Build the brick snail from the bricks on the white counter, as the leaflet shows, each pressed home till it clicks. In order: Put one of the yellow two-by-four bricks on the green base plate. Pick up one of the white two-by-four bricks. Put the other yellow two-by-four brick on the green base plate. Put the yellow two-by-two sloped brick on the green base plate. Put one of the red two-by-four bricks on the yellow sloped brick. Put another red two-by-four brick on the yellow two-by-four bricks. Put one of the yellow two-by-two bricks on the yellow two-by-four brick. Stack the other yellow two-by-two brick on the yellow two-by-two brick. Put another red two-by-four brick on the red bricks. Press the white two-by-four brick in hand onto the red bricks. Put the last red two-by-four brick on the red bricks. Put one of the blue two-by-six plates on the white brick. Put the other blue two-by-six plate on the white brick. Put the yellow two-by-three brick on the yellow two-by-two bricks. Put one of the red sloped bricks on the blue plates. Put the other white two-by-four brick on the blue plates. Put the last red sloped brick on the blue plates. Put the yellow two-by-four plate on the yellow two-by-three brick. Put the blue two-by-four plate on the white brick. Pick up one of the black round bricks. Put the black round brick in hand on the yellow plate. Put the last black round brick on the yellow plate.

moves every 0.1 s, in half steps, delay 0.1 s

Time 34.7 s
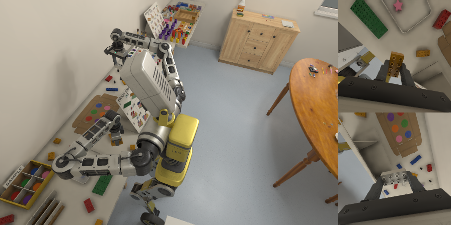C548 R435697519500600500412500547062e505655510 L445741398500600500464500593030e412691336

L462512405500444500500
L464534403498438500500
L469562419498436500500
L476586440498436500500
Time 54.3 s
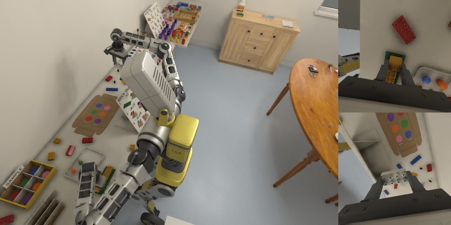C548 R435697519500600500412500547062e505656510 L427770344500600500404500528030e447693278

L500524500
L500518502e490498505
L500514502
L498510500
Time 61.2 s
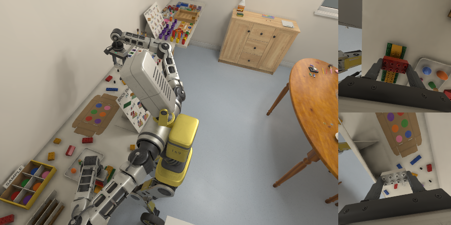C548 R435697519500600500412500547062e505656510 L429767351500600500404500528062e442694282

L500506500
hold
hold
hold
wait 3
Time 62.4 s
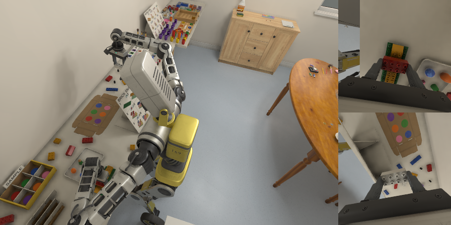C548 R435697519500600500412500547062e505655510 L429770351500600500404500528062e441695283

L500506500
L500512498
L500518498498500498500
L500518498
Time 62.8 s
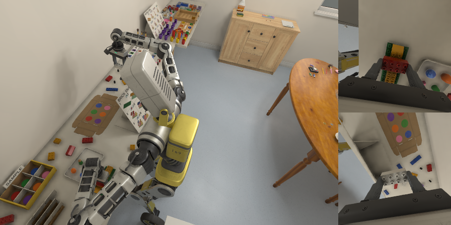C548 R435697519500600500412500547062e505655510 L429772351500600501404500528062e441695283

hold
L500510498
L500504500500500500500
L500502500
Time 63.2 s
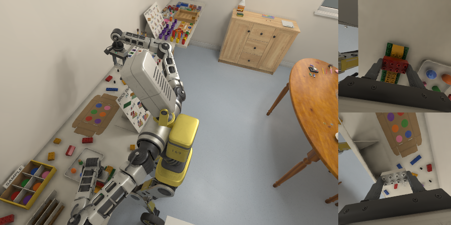C548 R435697519500600500412500547062e505656510 L429772351500600500404500528062e440696283

hold
hold
hold
L500502500500500500512
hold
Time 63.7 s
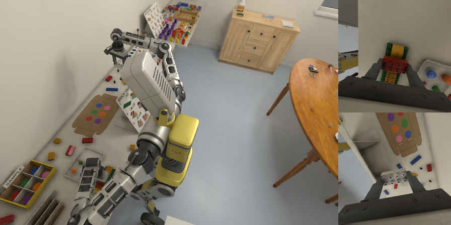C548 R435697519500600500412500547062e505656510 L429772351500600500404500528063e440696283

hold
hold
L500496500
L500482500
L496466496
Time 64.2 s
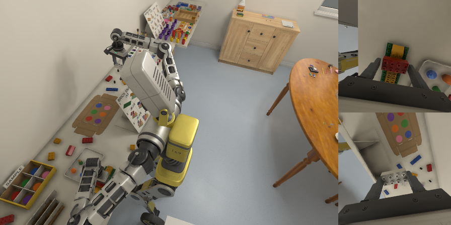C548 R435697519500600500412500547062e505655510 L429772351500600500404500528074e440696283

L480456478498504500500
L459454458494508501473
L435460436488516503500
L415470422485526506500
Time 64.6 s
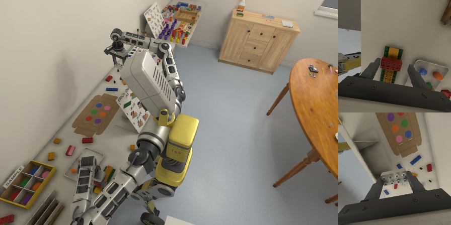C548 R435697519500600500412500547062e505655510 L424763347500600498405500531063e444692280

L401480420483530508500
L395486422481530510500
L392490427481532512500
L386494433483532514500
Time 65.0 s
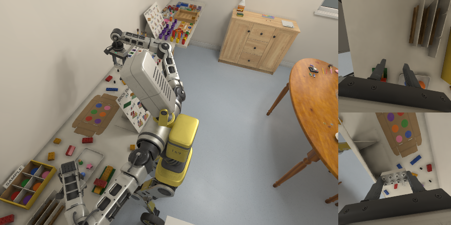C548 R435697519500600500412500547062e505655510 L404758330493599487413500550047e447690278

L383498440483532514500
L380500444483532514500
L376502451484532516500e466502524
L375504457486532518500e463500528
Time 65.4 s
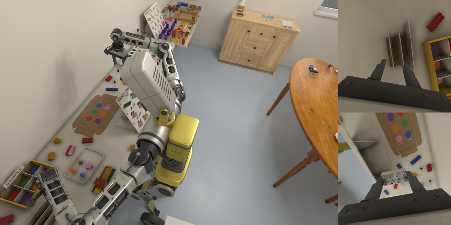C548 R435697519500600500412500547062e505655510 L379757316480596478427500569047e443691281

L372506465486532520500
L370510471488532519500
L371516477488532519500
L374522483490530519500
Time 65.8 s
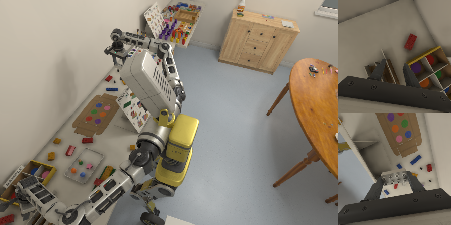C548 R435697519500600500412500547062e505656510 L352758308463590476445500584047e434692288

L391532493492524517500
L415540499495516513500
L448540501497510506500
L476534502498504504500
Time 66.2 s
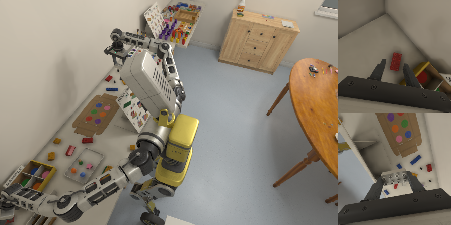C548 R435697519500600500412500547062e505656510 L329765305450584478460500592047e424698301

L492524505
L498516502
hold
hold
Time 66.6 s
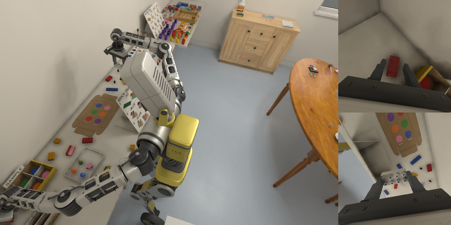C548 R435697519500600500412500547062e505656510 L326770305448583479462500592047e422702306

hold
hold
L500514500
L500528500
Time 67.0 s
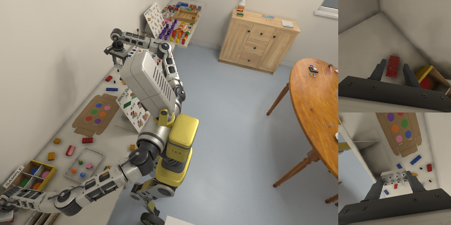C548 R435697519500600500412500547062e505656510 L326770305448583479462500592047e422702306

L500534500
L500530500
L500522500
L500512500
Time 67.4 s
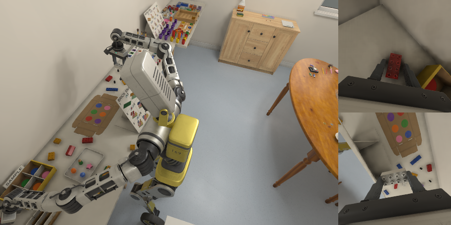C548 R435697519500600500412500547062e505656510 L326777305448583479462500592047e421705309

hold
hold
L500500500500500500460
L500500500500500500460
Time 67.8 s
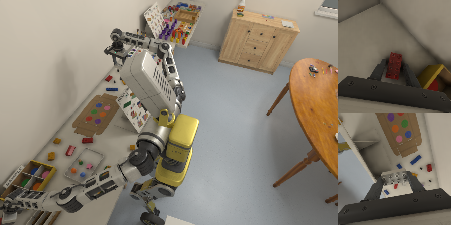C548 R435697519500600500412500547062e505656510 L326778305448583479462500592043e421706310

L500500500500500500469
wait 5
L504482500
L510462501
L527438507500502500500e518454446
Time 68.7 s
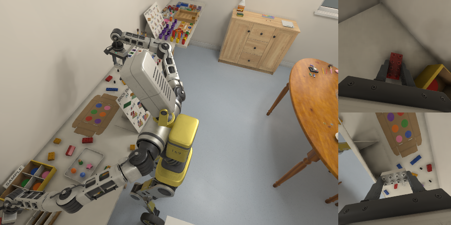C548 R435697519500600500412500547062e505656510 L326777305448583479462500592031e422705309

L546424519500504500500
L568424537500506498500
L582436554500510498500
L593452565502512500500
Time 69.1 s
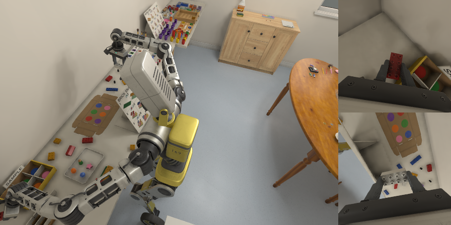C548 R435697519500600500412500547062e505655510 L336762310448583480464500593031e428695295

L600466568502512500500
L605480565500510498500
L607492565500510498500
L607508563500512498500
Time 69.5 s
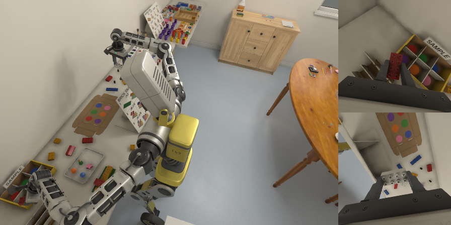C548 R435697519500600500412500547062e505655510 L357754324446583484472500596031e438692285

L607526559500512498500
L598550554500512498500
L583568548500510498500
L558580532502508498500
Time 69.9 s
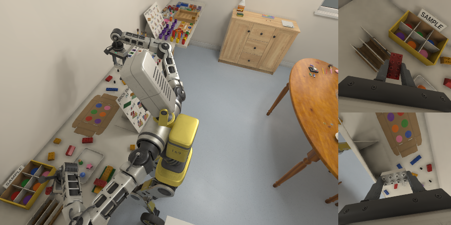C548 R435697519500600500412500547062e505655510 L379759336445583489481501598031e442693282

L532580515e484518516
L512562503e485512514
L502538500e491510509
L500524498e498510502
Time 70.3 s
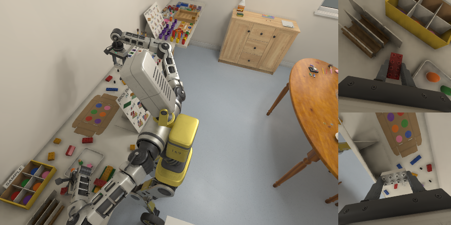C548 R435697519500600500412500547062e505655510 L387775341445583491484500599031e439697284

L500512498e498508504
L500506500
hold
hold
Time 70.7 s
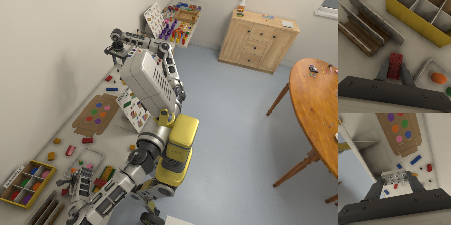C548 R435697519500600500412500547062e505655510 L388778340445583491484500599031e439698285

L500500500500500500512
hold
hold
hold
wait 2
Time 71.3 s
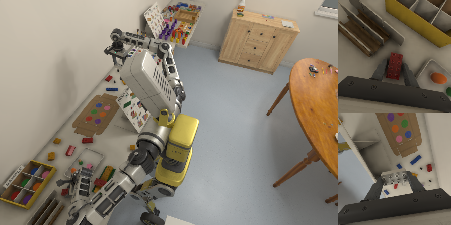C548 R435697519500600500412500547062e505655510 L388778340445583491484500599043e439698285

L500498500
L500484498
L500470498500494498500
L502466498501482494500
L504472498503470488537
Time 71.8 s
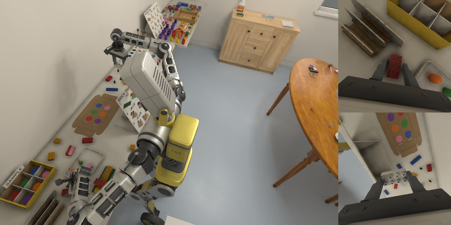C548 R435697519500600500412500547062e505655510 L388774340447584489481500598043e439697284

L504474498505458485500
L506474495506452483500
L506472497508450483500
L506472497510450485500
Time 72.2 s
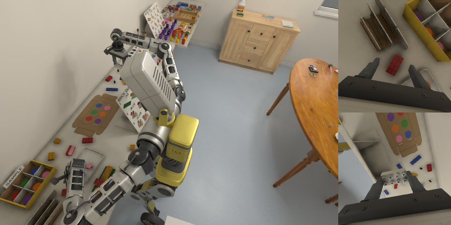C548 R435697519500600500412500547062e505655510 L389768339462590479451500587080e436696287

L504472500510450485500
L504474500513450487500
L502474500515450488500
L500476500515452488500e494490505
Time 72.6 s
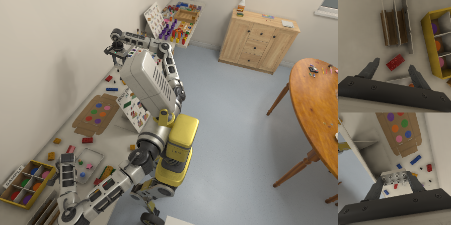C548 R435697519500600500412500547062e505655510 L390762339481595476422500563080e433695289

L496486500511460491500e494492505
L494498501512466495500e496498504
L496512500514462495500
L498522500515456494500
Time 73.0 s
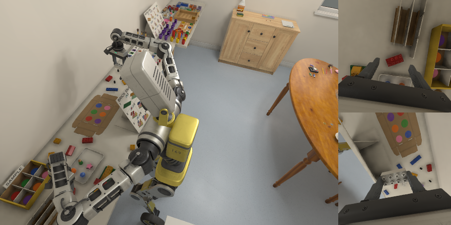C548 R435697519500600500412500547062e506655510 L389760339493598482407500536080e432694290

L498528504518452496500
L498528504518452498500
L500528504516456500500
L500526504514464501500
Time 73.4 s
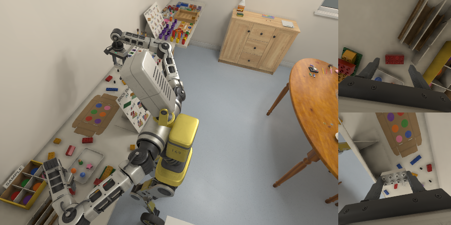C548 R435697519500600500412500547062e506655510 L389766340500600494400500501080e433696289

L500522502510474501500
L498520500504484502500
L498516500502494502500
L500512500
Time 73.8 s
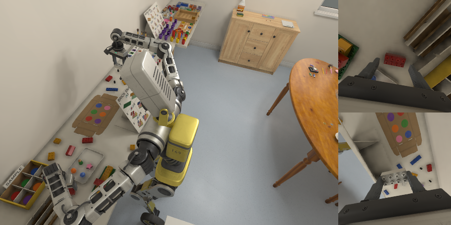C548 R435697519500600500412500547062e506655510 L388770341500600500401500484080e435697288

L502506500
L500502500
hold
hold
L500514502
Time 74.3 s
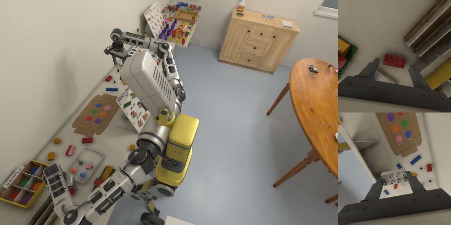C548 R435697519500600500412500547062e506655510 L388772340500600500401500484080e435698288

L498526502
L498528502
L500524500
L500516500
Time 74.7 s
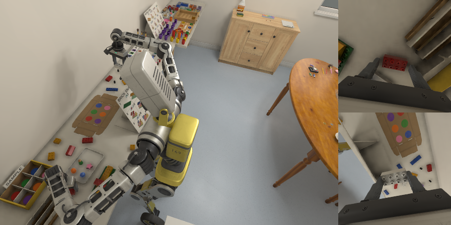C548 R435697519500600500412500547062e506655510 L388777341500600500401500484080e434699289

L500510500
hold
hold
L500500500500500500460
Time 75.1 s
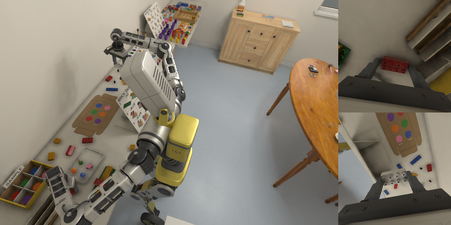C548 R435697519500600500412500547062e506655510 L388778341500600500401500484080e434700290

L500500500500500500460
L500500500500500500460
L500500500500500500490
L500500500500500500490
L500500500500500500490
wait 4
L500482500
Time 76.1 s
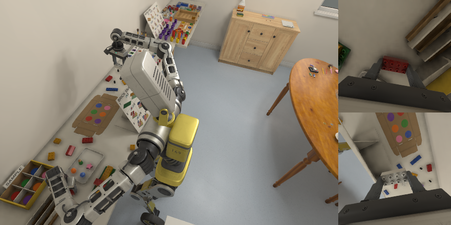C548 R435697519500600500412500547062e506655510 L388778341500600500401500484062e434700290

L504462502500502500500
L519442508500510500500
L538432518500518500500e512474483
L567442529500526500500e514474482
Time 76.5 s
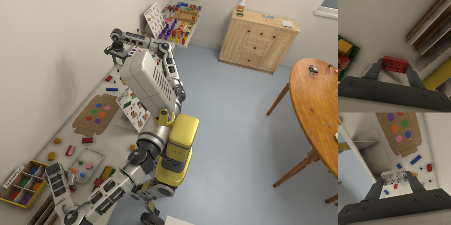C548 R435697519500600500412500547062e506655510 L391769342499600500401499489062e435698288

L595458540500530498500
L609476547500532498500
L612488549500532498500
L605500547500532498500
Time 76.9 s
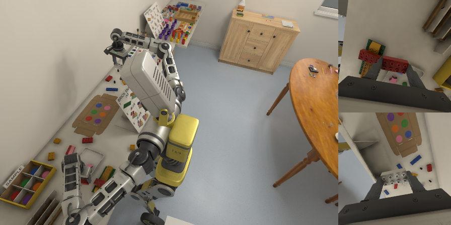C548 R435697519500600500412500547062e505655510 L412761351499600500401499512062e438694285

L597506542500528498500
L572514531500518500500
L544520520
L521520510
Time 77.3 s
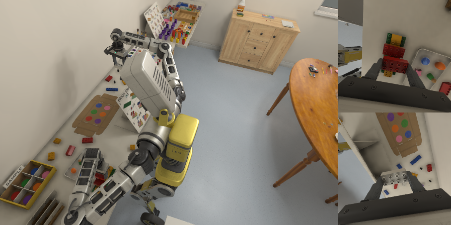C548 R435697519500600500412500547062e505655510 L429763359499600500404499528062e436697287

L504514504
L500508500
hold
L500500500500502500500
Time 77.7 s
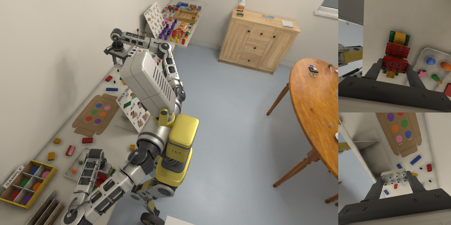C548 R435697519500600500412500547062e505655510 L431765359500600500404500528062e435699288

hold
hold
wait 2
L498512500
L498524500
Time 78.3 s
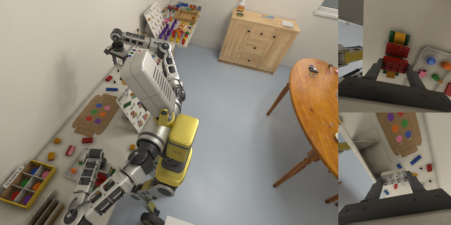C548 R435697519500600500412500547062e505655510 L431765360500600500404500529062e435699288

L500524498
L500518498
L500514498
L500510500
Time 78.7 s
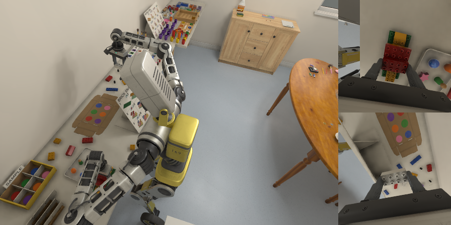C548 R435697519500600500412500547062e505655510 L431770359500600500404500529062e435700289

L500508500
L500506500
L500514500
L502520498500500498500
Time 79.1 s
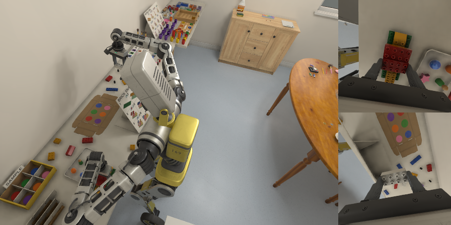C548 R435697519500600500412500547062e505655510 L431771359500600500404500529062e435701289

L502522498
hold
L500512498
L500502500
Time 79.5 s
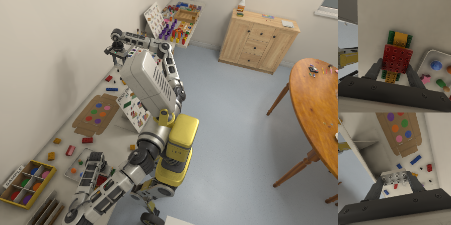C548 R435697519500600500412500547062e505655510 L431772359500600499404500529062e435701289

L500500500500500500500
hold
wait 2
L500500500500500500512
hold
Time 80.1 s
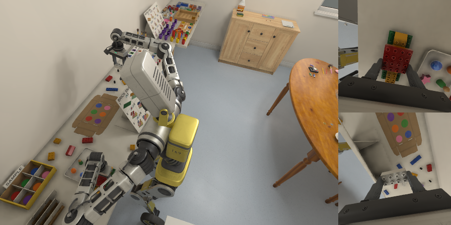C548 R435697519500600500412500547062e505655510 L431772359500600499404500529062e435701289

hold
hold
L500492502
L500476502
L507458511500498500500
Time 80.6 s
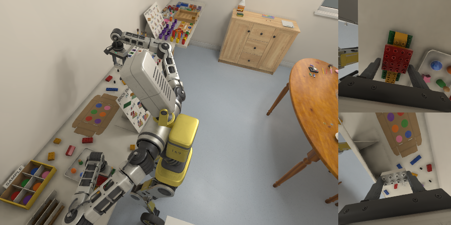C548 R435697519500600500412500547062e505655510 L431772359500600499404500529074e435701289

L517448526500494500500e478486518
L532450553500490500473
L547460580500484500500
L558474596500482500500
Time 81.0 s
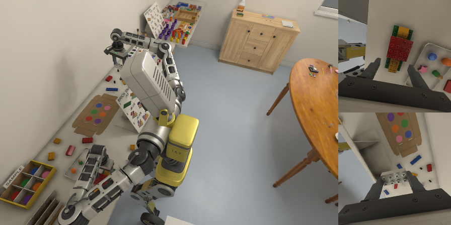C548 R435697519500600500412500547062e505655510 L435761365500600500403500525063e430699294

L563486602500480500500
L563496602500480500500
L563502602502480500500e471532648
L565510602502480500500e487530642
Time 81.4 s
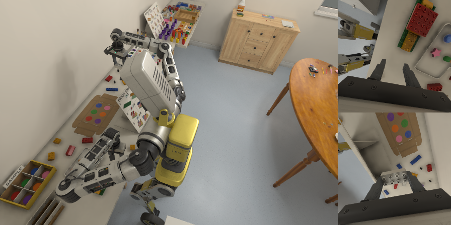C548 R435697519500600500412500547062e505655510 L448758387500600499401500511047e417707322

L565520602502480498500
L556532591502482498500
L541546568502486500500
L527548543502490500500
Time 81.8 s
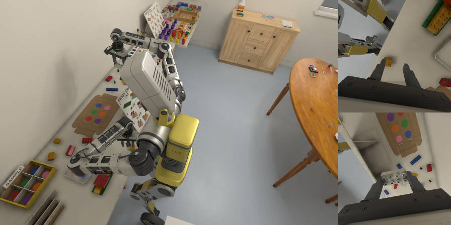C548 R435697519500600500412500547062e505655510 L461762408500600499400500497047e417714351

L512540521
L503528506
L500518500
L500508500500500500500
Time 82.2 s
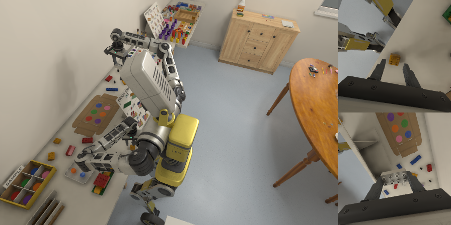C548 R435697519500600500412500547062e505655510 L465770414500600500400500492047e420719357

hold
hold
hold
L500514500
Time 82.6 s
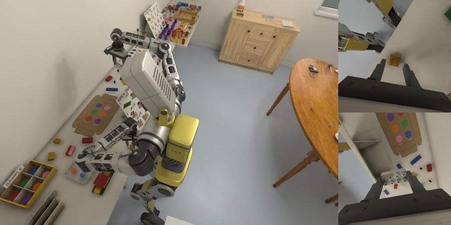C548 R435697519500600500412500547062e505655510 L465771414500600500400500492047e420719357

L500528500500498500500
L500530500
L500524502
L500516500
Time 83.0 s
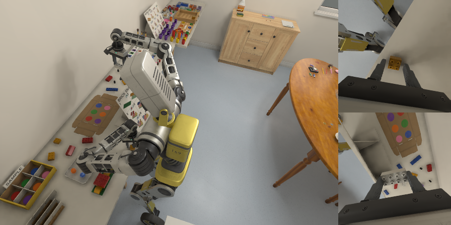C548 R435697519500600500412500547062e505655510 L465776414500600500400500491047e421721356

L500510500
hold
hold
L500500500500500500460
